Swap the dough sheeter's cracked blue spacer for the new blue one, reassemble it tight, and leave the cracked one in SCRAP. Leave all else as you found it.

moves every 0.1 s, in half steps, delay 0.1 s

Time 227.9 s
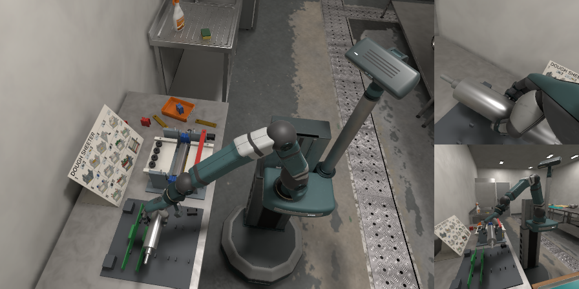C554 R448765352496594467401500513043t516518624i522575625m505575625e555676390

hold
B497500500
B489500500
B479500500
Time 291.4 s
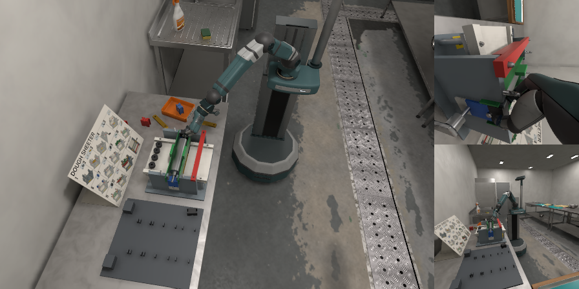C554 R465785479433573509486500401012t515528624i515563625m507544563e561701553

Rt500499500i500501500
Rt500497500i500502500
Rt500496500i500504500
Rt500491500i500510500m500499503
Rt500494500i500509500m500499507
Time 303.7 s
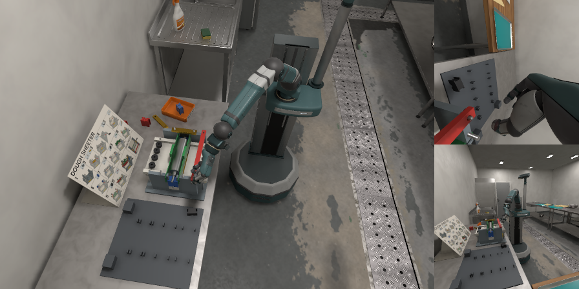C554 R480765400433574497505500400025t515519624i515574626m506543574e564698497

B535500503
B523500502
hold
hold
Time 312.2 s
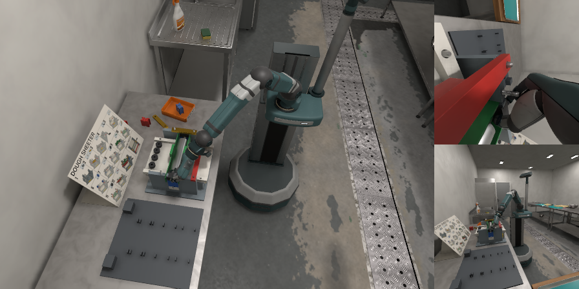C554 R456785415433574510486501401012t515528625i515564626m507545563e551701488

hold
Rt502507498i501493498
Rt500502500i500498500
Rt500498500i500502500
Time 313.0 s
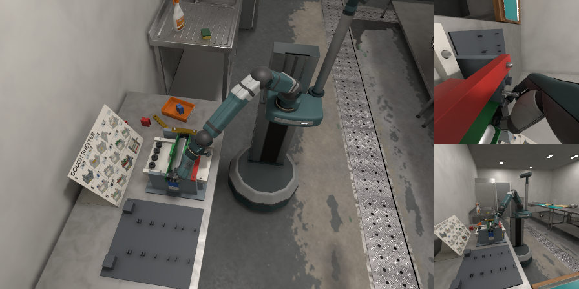C554 R456785415433574510486501401017t516524625i515568626m507545563e551701488

Ri500503500m500498507
Rm500500506
hold
R500492500m500501503
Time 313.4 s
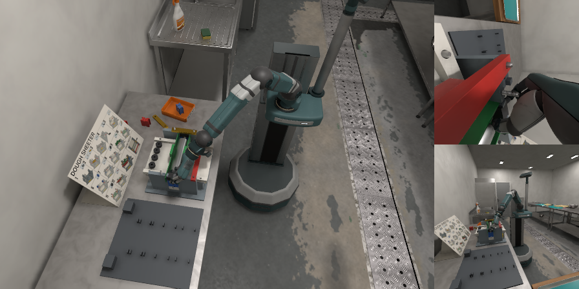C554 R456785414433574510486501401023t515520625i515574626m507542571e551701488

R500470504
R497446514500502500500t499500500i500499500
R489432537498506499500t500501500
R482438560498510499500
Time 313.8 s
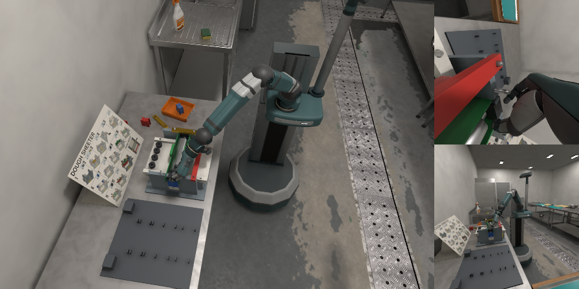C554 R456779416433574510486501401024t515520625i515574626m507543574e553699490

R474462584500514500500
R469486599500516500500
R467502607500518500500
R466508608500518500500
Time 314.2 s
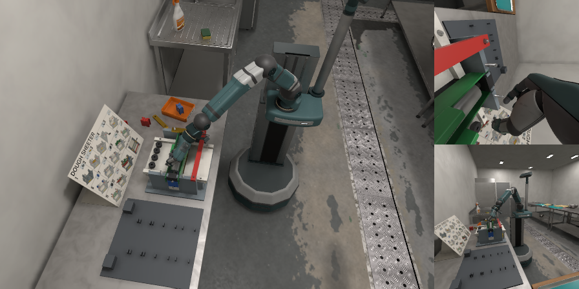C554 R451770432434574515477500403023t515520625i515573626m507543574e555692498

R467510611500518500500
R467510611501518498500
R466510608501518498500
R466510608502518501500
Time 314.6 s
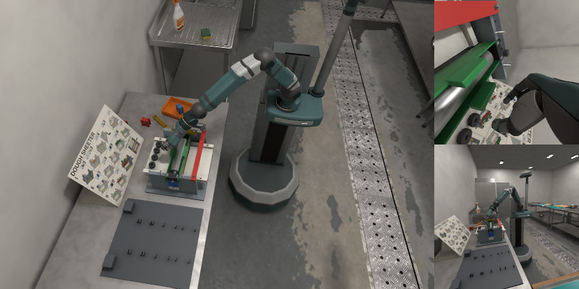C554 R445772451437574523466500406023t515520625i515573626m507543574e554689506

R467510609502518501500
R466510611500518500500
R465510610500520500500
R466512608500520500500
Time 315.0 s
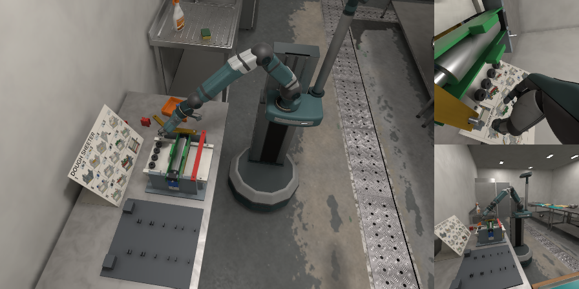C554 R438774477441574532452500412023t515521625i515573626m507543574e552689513

R467510609500518500500
R467512609500518500500
R467518609500518500500
R468530605500518500500
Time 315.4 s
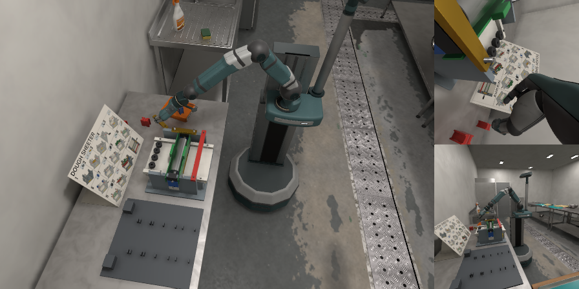C554 R431777499446574540441500419023t515521625i515573626m507543574e548690519

R470544600502516501500
R474562588502514501500
R480580573500512500500
R485592555500510500500
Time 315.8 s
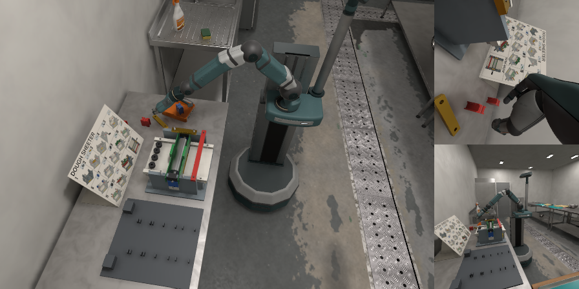C554 R425786520451574546432500427023t515521625i515573626m507543574e541695525

R490600536
R493598521
R498578508501502503500
R501554503
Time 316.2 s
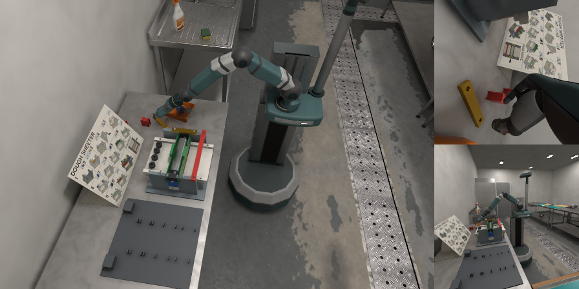C554 R423804528453574548428500430023t515521625i515573626m507543574e532706528

R502526501500500500500
hold
hold
R498518499
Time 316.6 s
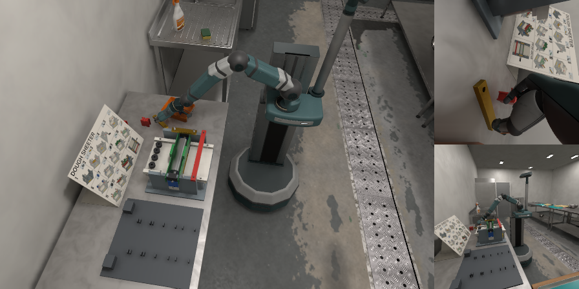C554 R423813529453574548428500430023t515521625i515573626m507543574e529710528

R496538500t500506500i500493500
R497544501
R500534500i500493500
R503518499t500505500i500493500
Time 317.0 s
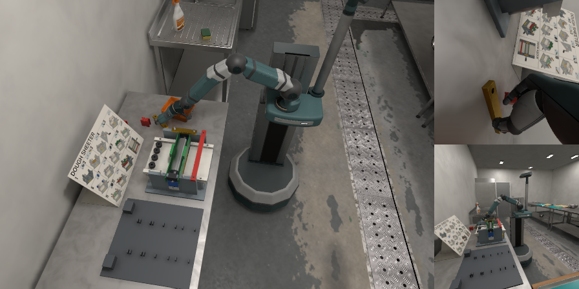C554 R422819529453574548428500431017t515524625i515568626m507543574e527715528

Rt500505500i500493500
R500502500t500505500i500493500
Rt500502499i500496499
Rt501508498i502491497m500500499
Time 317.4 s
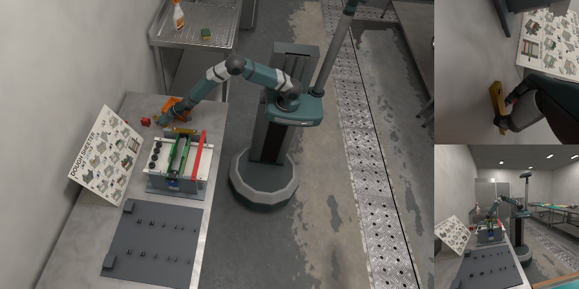C554 R422821529453574548428500430011t515527625i515563627m507543574e526716528

Rt502514496i503485495m500500497
Rt502517495i503483494
Rm500500497
R500500500m500500497
R500490500m500500497
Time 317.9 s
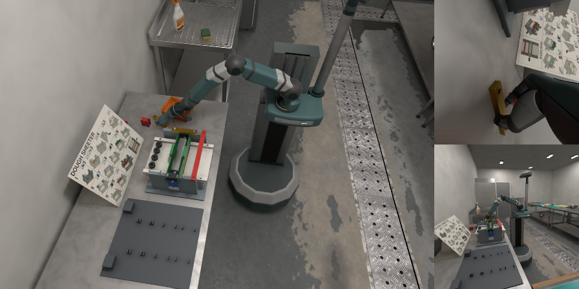C554 R422822529453574548428500430010t515528624i515562626m507544571e526716528

R500474500t501514496i502486495m500500497
R501448498t500512497i502487496m500500497
R502428496t500514496i502486495m500500497
R503408490500498500500t501516496i503484495m500500497
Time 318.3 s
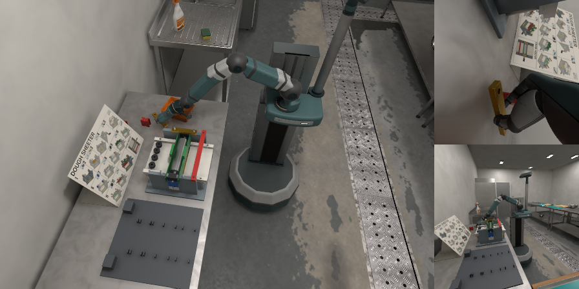C554 R422815528453574548428500430010t516528624i515562626m507544567e528713528

R505396482t501517495i503484494m500500497
R509392471500496500500
R513396462500494500500m500501498
R515404449502490501500
